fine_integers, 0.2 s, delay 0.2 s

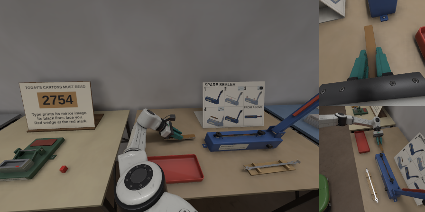R 924 -2 39, -9 -79 -61, -99 11 0, 21. Base. Camera 530 180 511, 83 -14 -54, -17 -99 0
92420,-222,3880,15624,-17553,7699,2110,0,0,0

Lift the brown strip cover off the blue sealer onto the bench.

92456,-225,2284,15674,-17592,7697,21,-1,-1,0
